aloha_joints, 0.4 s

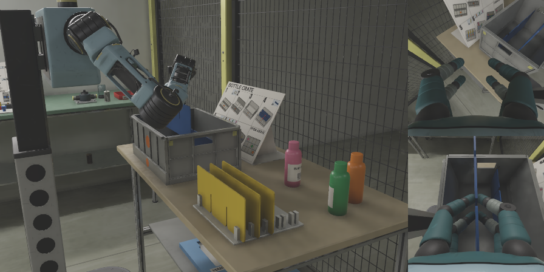R joints 32 34 -49 117 70 -69 58, 392 25 232, 3 70 -71, 100 -1 3, 0, tips 19 -6 130, 19 7 131, -19 7 131, -19 -6 130. L joints 78 108 -97 107 -41 45 -165, 422 420 274, 54 -54 -64, -70 -71 0, 40, tips 19 28 131, 19 -28 131, -19 -28 131, -19 28 131. Torso joints 762. Base. Camera -138 -1371 525, 42 87 -27, 90 -44 -2
[1.365, 1.887, -1.691, 1.869, -0.709, 0.779, -2.878, 0.36, 0.019, 0.028, 0.131, 0.019, -0.028, 0.131, -0.019, -0.028, 0.131, -0.019, 0.028, 0.131, 0.556, 0.590, -0.850, 2.044, 1.219, -1.202, 1.013, 0.00, 0.019, -0.006, 0.130, 0.019, 0.007, 0.131, -0.019, 0.007, 0.131, -0.019, -0.006, 0.130, 0.762, 0.000, 0.000, 0.000]

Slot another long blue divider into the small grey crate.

[1.365, 1.886, -1.690, 1.870, -0.710, 0.779, -2.877, 0.36, 0.019, 0.029, 0.130, 0.019, -0.028, 0.131, -0.019, -0.028, 0.130, -0.019, 0.028, 0.131, 0.451, 0.585, -0.900, 1.918, 1.179, -1.066, 0.857, 0.00, 0.019, 0.014, 0.119, 0.019, -0.025, 0.109, -0.019, -0.025, 0.109, -0.019, 0.024, 0.109, 0.762, 0.000, 0.000, 0.000]
